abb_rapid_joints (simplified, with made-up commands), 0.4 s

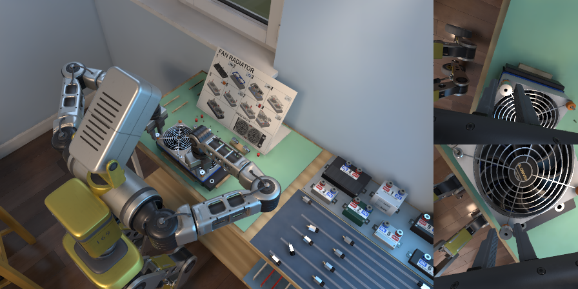R joints 91 31 -91 118 91 -89 -164, 348 -73 882, 0 0 -100, 94 -33 0, 27. L joints 101 54 -102 124 -87 84 164, 360 192 881, 1 0 -100, 100 8 1, 27. Torso joints 335. Base. Camera -138 -571 1938, 46 41 -79, 66 -75 0
T_ROB_R: MoveAbsJ [91.1,31.2,-90.9,118.4,91.0,-89.3,-163.6], v10, fine, tool0;
T_ROB_R: g_MoveTo 27.2;
T_ROB_L: MoveAbsJ [100.9,54.2,-102.3,124.1,-87.0,83.6,163.6], v10, fine, tool0;
T_ROB_L: g_MoveTo 26.8;
Set_torso [335.5];
Set_base [0.0,0.0,0.0];

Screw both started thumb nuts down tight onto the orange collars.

T_ROB_R: MoveAbsJ [91.1,31.3,-91.1,118.5,90.6,-89.2,-110.2], v10, fine, tool0;
T_ROB_R: g_MoveTo 13.2;
T_ROB_L: MoveAbsJ [99.5,54.5,-101.0,124.1,-87.5,83.9,109.9], v20, fine, tool0;
T_ROB_L: g_MoveTo 12.7;
Set_torso [337.0];
